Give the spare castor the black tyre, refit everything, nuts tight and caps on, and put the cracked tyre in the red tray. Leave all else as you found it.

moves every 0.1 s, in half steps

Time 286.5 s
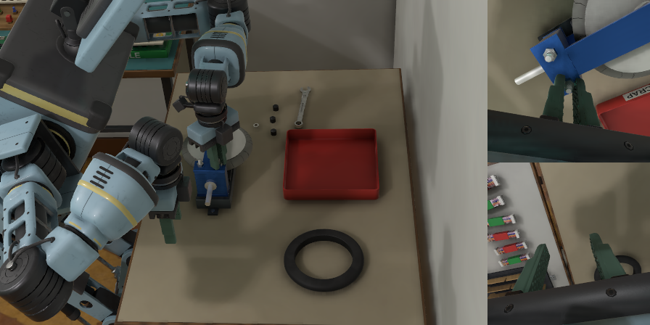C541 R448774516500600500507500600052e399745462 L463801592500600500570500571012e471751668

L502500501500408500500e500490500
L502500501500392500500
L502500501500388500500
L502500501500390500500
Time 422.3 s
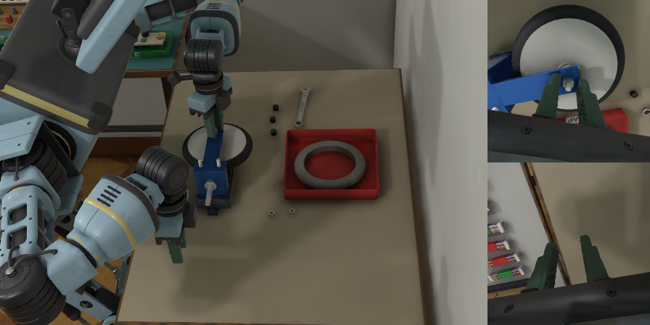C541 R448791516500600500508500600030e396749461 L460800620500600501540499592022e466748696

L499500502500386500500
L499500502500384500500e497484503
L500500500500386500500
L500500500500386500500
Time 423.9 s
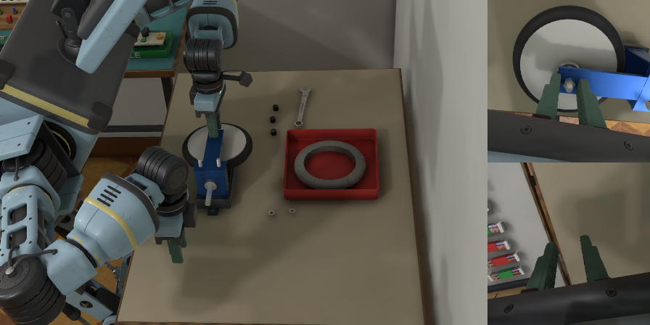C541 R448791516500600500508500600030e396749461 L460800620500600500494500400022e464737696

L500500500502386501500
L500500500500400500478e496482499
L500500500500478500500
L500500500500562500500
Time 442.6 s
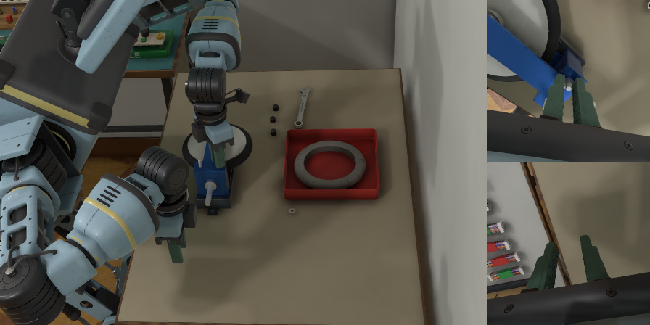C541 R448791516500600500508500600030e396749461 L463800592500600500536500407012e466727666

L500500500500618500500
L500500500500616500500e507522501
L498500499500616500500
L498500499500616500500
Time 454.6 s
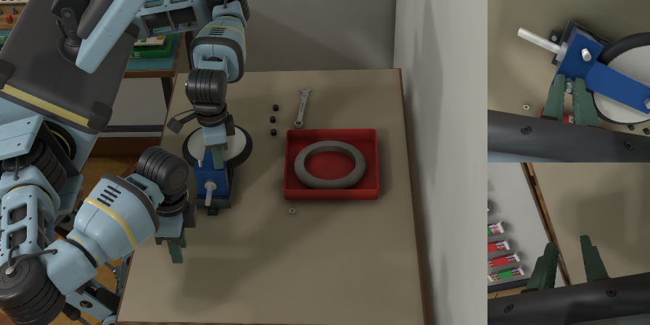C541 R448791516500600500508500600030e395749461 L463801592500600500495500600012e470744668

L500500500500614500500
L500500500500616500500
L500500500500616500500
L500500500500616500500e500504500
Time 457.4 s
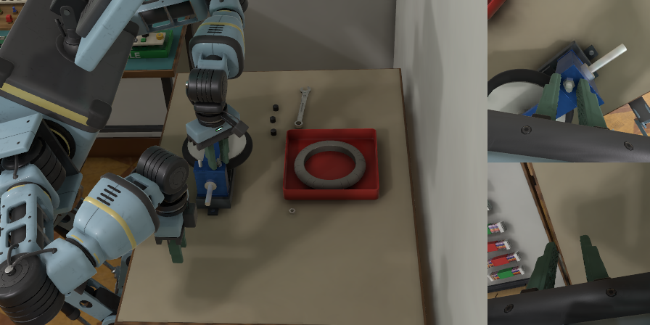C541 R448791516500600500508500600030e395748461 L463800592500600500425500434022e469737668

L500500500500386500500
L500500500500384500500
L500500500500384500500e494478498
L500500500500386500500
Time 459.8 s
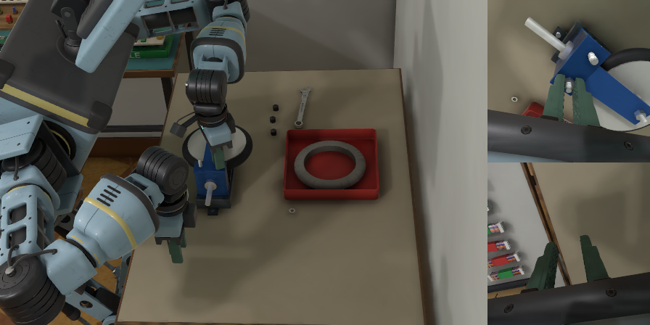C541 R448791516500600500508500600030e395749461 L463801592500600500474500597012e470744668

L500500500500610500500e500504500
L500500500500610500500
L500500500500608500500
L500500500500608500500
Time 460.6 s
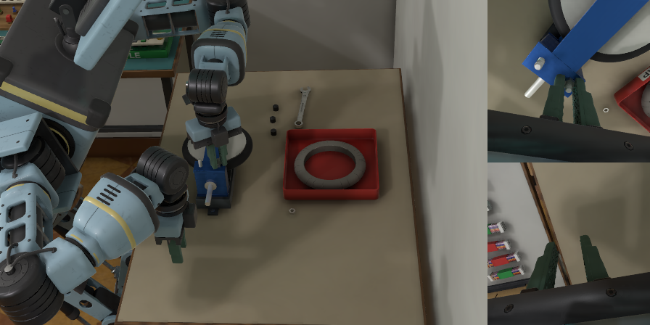C541 R448791516500600500508500600030e395748461 L463801592500600500591500542012e471748668

hold
hold
L500500500500532500500
L500500500500554500500
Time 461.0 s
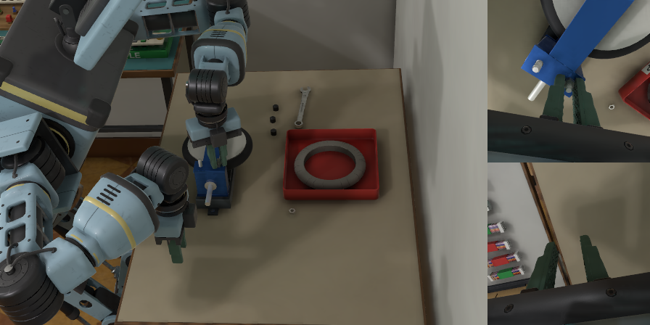C541 R448791516500600500508500600030e395748461 L463801592500600500596500529012e471748668

L500500500500540500500
hold
L500500500500506500500
hold
L500500500500504500511
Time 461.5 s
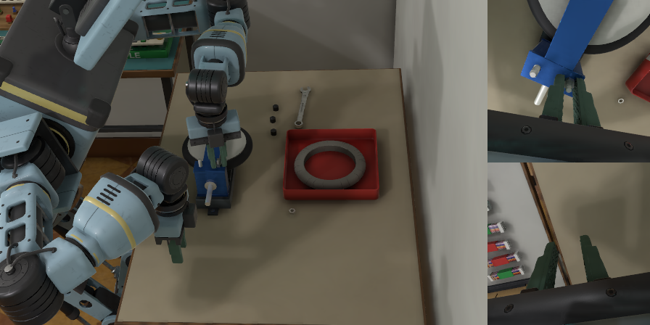C541 R448791516500600500508500600030e395748461 L463801592500600500598500518013e471749668

hold
hold
hold
L500494500500496500500
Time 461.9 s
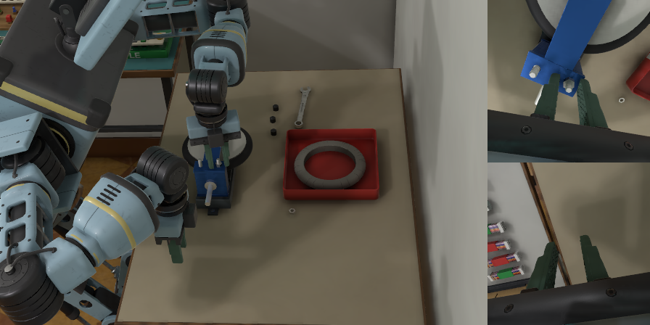C541 R448791516500600500508500600030e395748461 L463801592500600500599500517024e471749668

L503470500500474500500
L511446496500448500500e497462495
L530450489500422500500e496458489
L550466482500402500500
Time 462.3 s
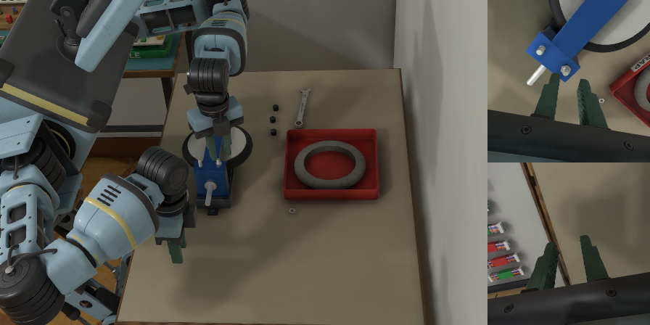C541 R448791516500600500508500600030e395749461 L466792591500600500586500551024e470743667

L565482479500394500500
L568498479500394500500
L568502479498394499500
L568502479500394497500
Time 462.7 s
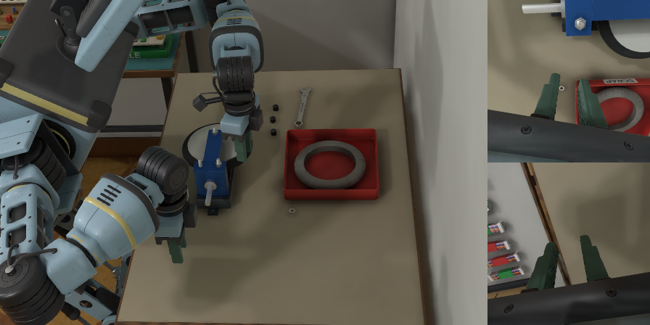C541 R448791516500600500508500600030e395749461 L480790586500600500523500597024e469741662

L568510479501394498500
L565520479498394499500e497502461
L558534481498394499500e496508468
L550544485498394499500
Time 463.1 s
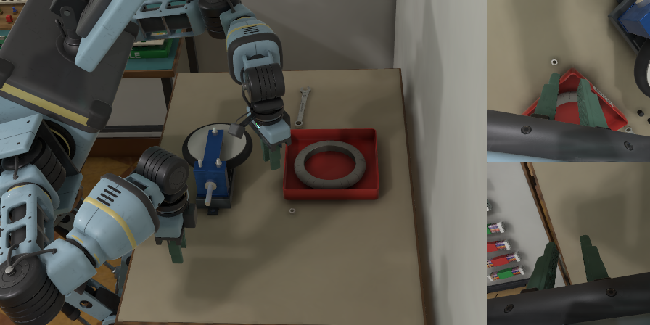C541 R448791516500600500508500600030e395749461 L494795582499600501445499583024e469741653

L540556487498394499500
L530562489498394499500
L519566493498394499500
L511568496500398500500
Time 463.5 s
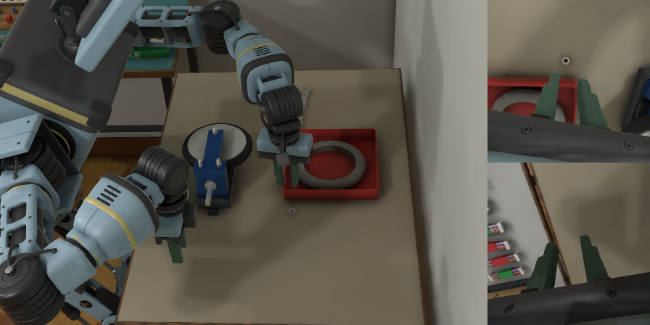C541 R448791516500600500508500600030e395749461 L501808579500600500401500517024e468748648

L508570499500410500500
L503566500498428499500
L500540500500460497500
L500512500501486498500
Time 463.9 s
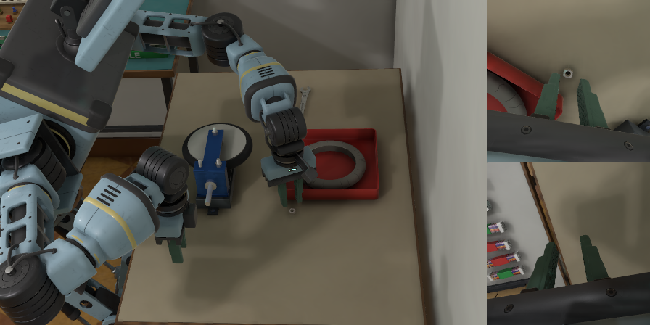C541 R448791516500600500508500600030e395749461 L502821579500600500406500465024e468755647

L498500499500498500500
hold
L502504501
L500522503500498500500
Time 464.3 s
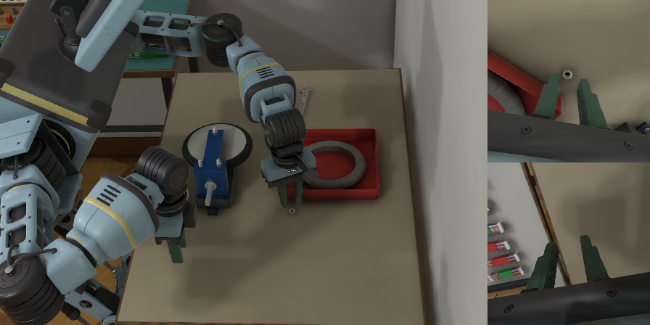C541 R448791516500600500508500600030e395749461 L502821579500600500407500464024e468755647

L500540503
L502536501500498500500
L500524500
hold
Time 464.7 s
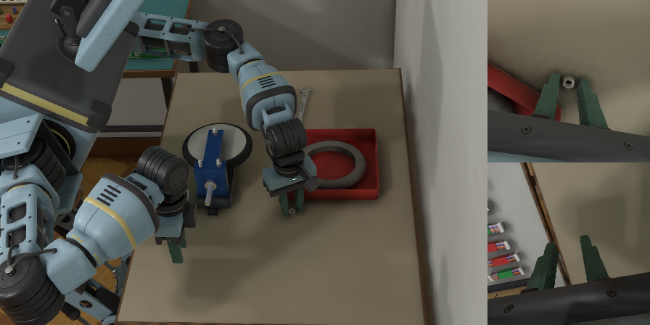C541 R448791516500600500508500600030e395749461 L502828579500600500407500463024e468759646

L500504500
L500500500500500500476
hold
hold
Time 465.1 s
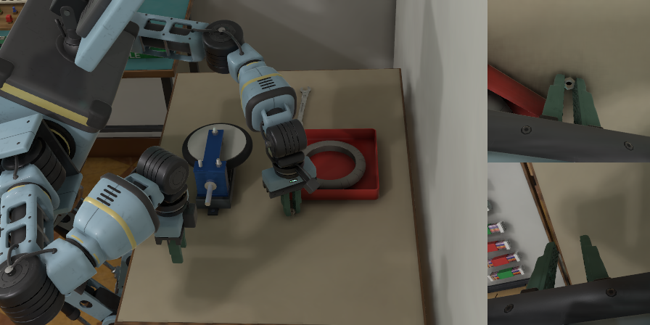C541 R448791516500600500508500600030e395749461 L502829579500600500407500463012e468759646

hold
hold
hold
L500460500500480500500
L497420500500456500500
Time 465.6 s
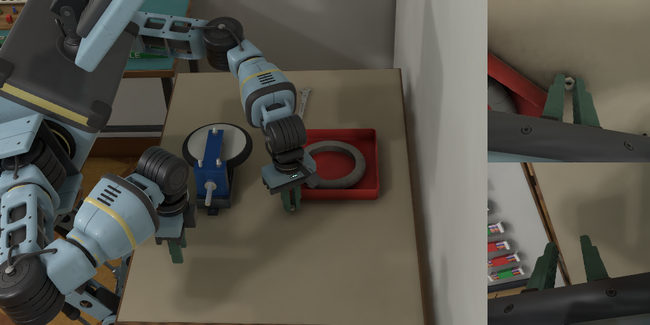C541 R448791516500600500508500600030e395749461 L502823579500600500412500453012e468757647

L490400502500438500500
L482398506499424502500e500432518
L469400508499418502500
L456408512500418500500
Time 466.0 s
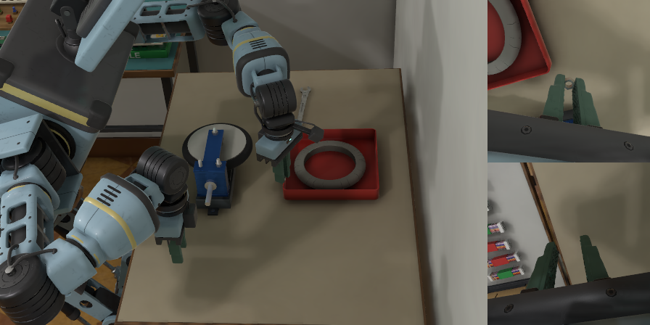C541 R448791516500600500508500600030e395749461 L497801581500600500451500413012e468743651

L436424516502418501500
L419442521500418503500
L410466523499420502500
L404486526499420502500
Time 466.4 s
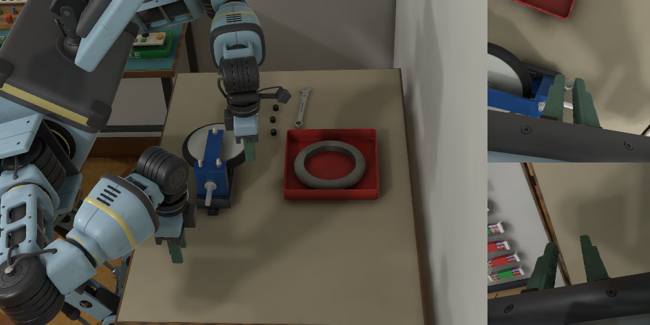C541 R448791516500600500508500600030e395749461 L479789585501600500511500401012e467731660

L400498528500420503500e488458532
L397500528500418503500
L400502525500416503500
L410502523500420503500
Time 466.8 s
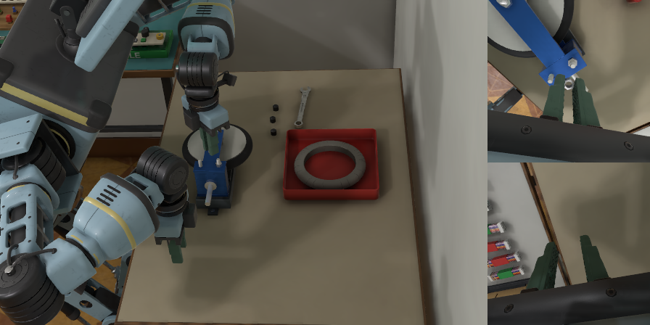C541 R448791516500600500508500600030e395749461 L457789591500600500567500425012e464722666

L443502514502448501500
L479502506
hold
hold
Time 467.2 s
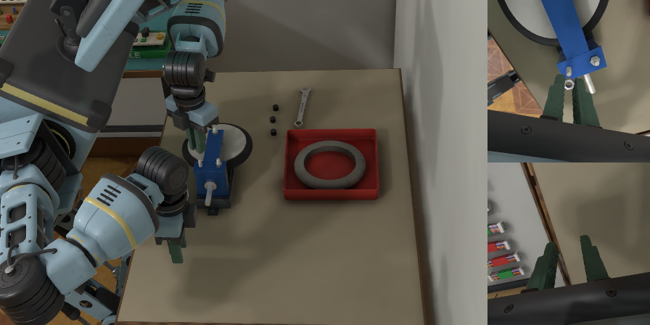C541 R448791516500600500508500600030e395749461 L453789593500600501577500436012e463719667

L500522497
L498542496
L500542497
L500530500
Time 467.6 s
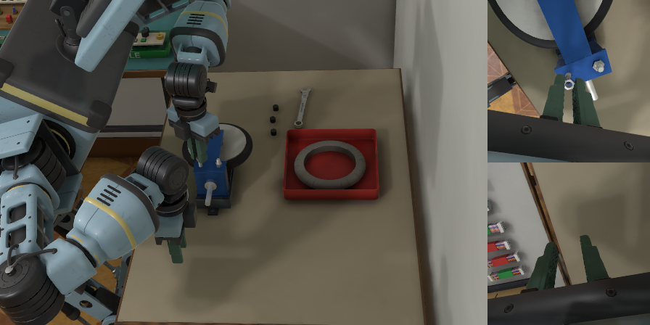C541 R448791516500600500508500600030e395749461 L452796592500600501577500436012e464722665

L500522500
L500520500
L500512500
hold
hold
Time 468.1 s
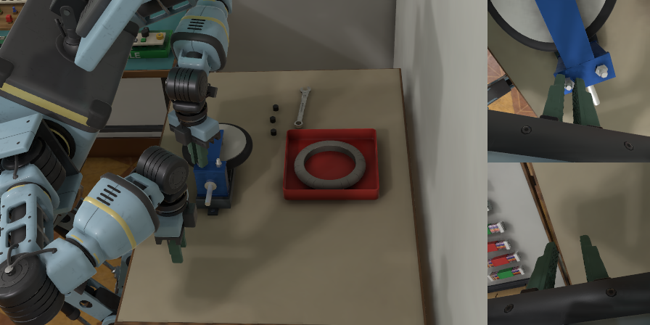C541 R448791516500600500508500600030e395749461 L452799592500600500577500436012e465723665

L501504498499546502500
L501504498500594500500
L501504498500612500500e509522505
L501504498499614502500
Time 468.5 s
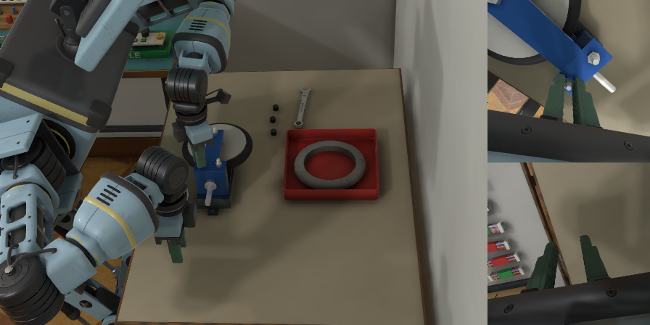C541 R448791516500600500508500600030e395749461 L452799592500600501532501405012e466727665

L501504498500614500500
L501504498500614500500
L500504497499612502500
L500504497499612502500e506520502
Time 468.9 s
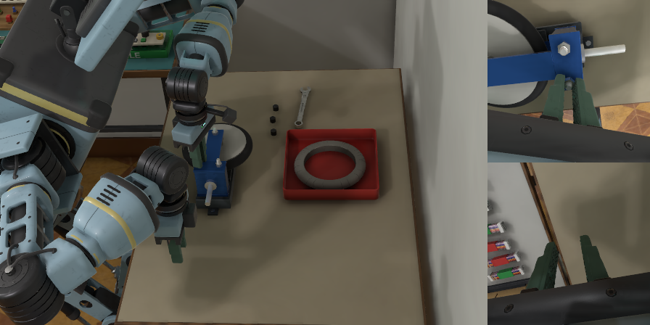C541 R448791516500600500508500600030e395749461 L452800592500600501450501413012e468733666

L500504497499614502500
L500504497500614500500
L500504497499614502500
L500502497499612502500
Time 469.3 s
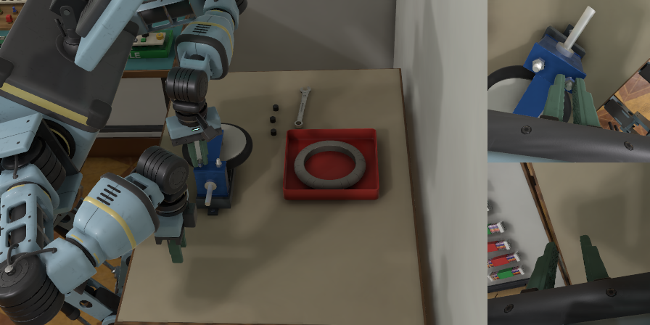C541 R448791516500600500508500600030e395748461 L453800592500600501402500481012e469737666

L500502497499612502500e503514503
L500502497499612502500
L500502497499614502500
L500502497499614502500
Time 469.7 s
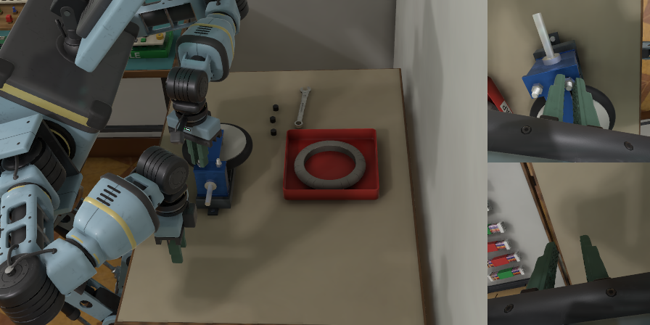C541 R448791516500600500508500600030e395749461 L453800592500600501421500561012e470740667

L500502497499614502500e503514500
L500502497499612502500
L500502497499614502500
L500502497499614502500
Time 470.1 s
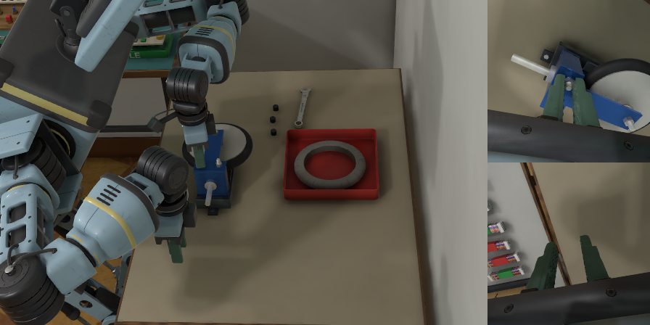C541 R448791516500600500508500600030e395749461 L453800592500600501494499600012e470743667

L500502497500614500500e501512496
L500502497500614500500
L500502497499614502500
L500502497499614502500
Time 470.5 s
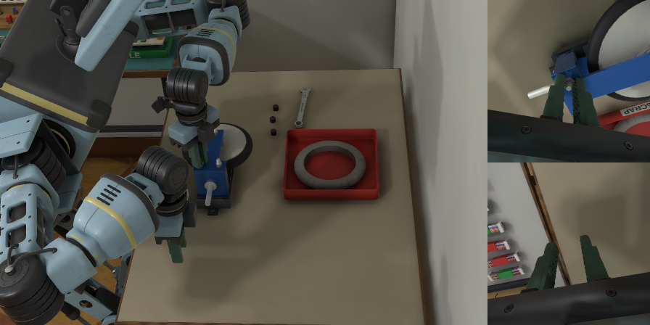C541 R448791516500600500508500600030e395748461 L453800592500600500571500570012e471746667

L500500497500612500500e502508501
L500500497500606500500
L500500497499566502500
hold
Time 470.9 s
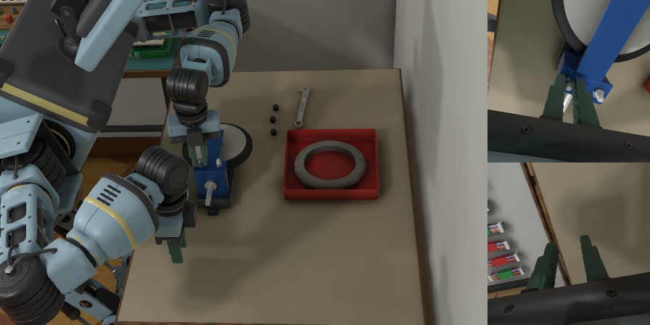C541 R448791516500600500508500600030e395749461 L453800592500600500600500508012e471748666

L500500497500504500500
hold
L500500497500494500510
L500500497500452500500
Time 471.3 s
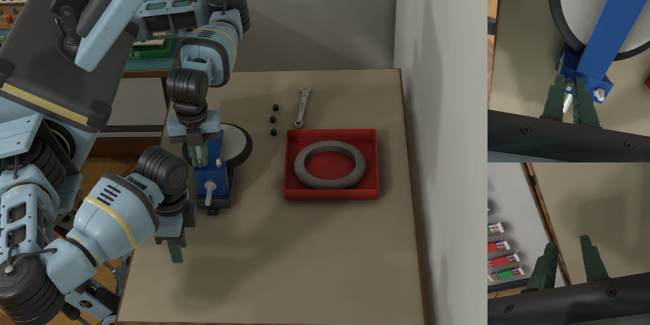C541 R448791516500600500508500600030e395749461 L453800592500600500600500508017e471748666

L500500500500408500500e499488502
L502500501500388500500
L502500501500386500500
L500500500500386500500
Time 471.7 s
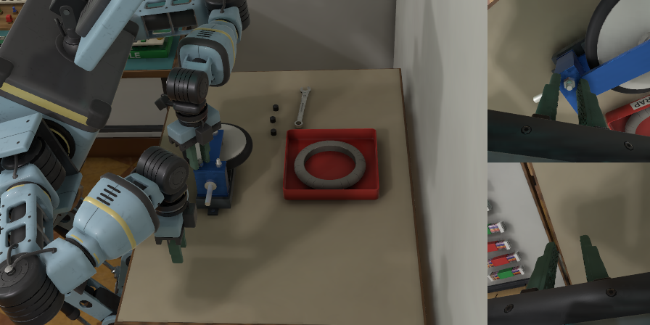C541 R448791516500600500508500600030e395748461 L453800592500600501566500575022e471746666

L500500500500384500500e499484504
L500500500500386500500
L500498500500384500500
L500500500500384500500
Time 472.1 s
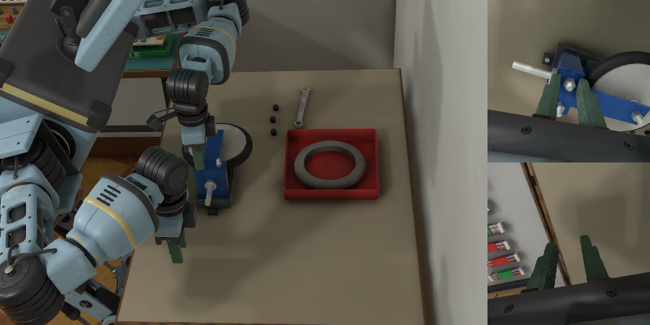C541 R448791516500600500508500600030e395749461 L453800592500600500484500599022e470743667

L500500500500386500500e496484502
L500500500500386500500
L500500500500386500500
L502500501500386500500e496480502
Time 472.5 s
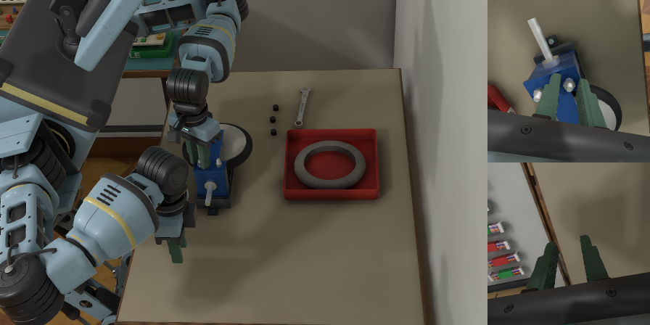C541 R448791516500600500508500600030e395748461 L453800592500600500414500552022e470740667

L500500500500384500500
L500500500500386500500
L500500500500386500500
L502500501500386500500
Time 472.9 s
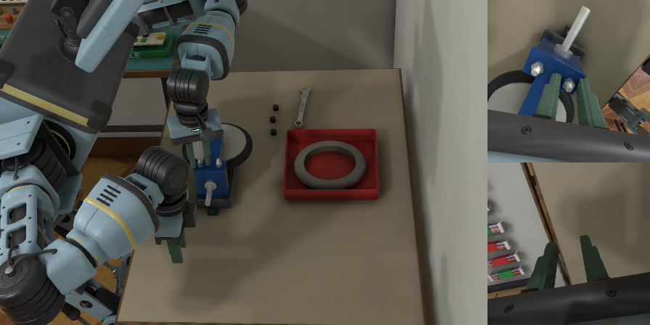C541 R448791516500600500508500600030e395749461 L453800592500600500406500467022e469736667

L500500500500386500500
L500500500500384500500e493472496
L500500500500384500500
L500500500500386500500
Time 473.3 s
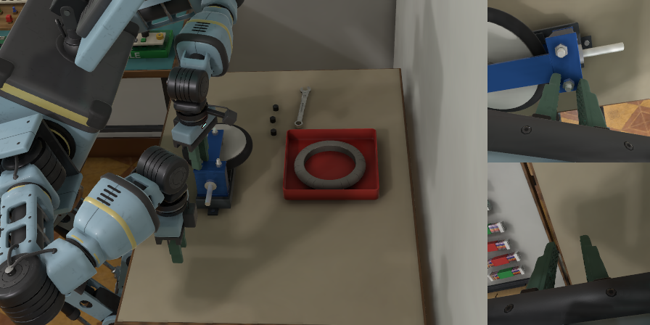C541 R448791516500600500508500600030e395749461 L453800592500600500464500407022e468731666

L500500500500386500500
L500500500500386500500
L499500502500402500478
L499500502500482500500e497492497
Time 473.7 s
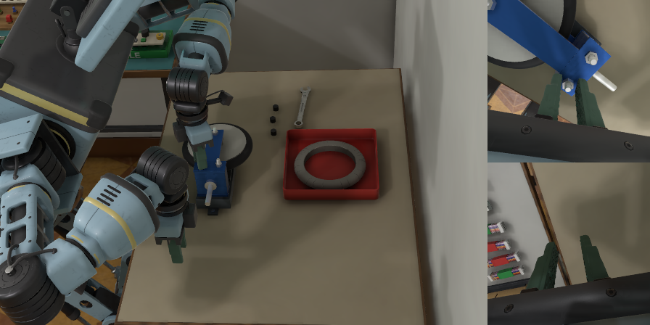C541 R448791516500600500508500600030e395749461 L453800592500600500544500410013e466727666

L500500497500568500500
L498500499500610500500
L500500500500618500500
L500500500500618500500
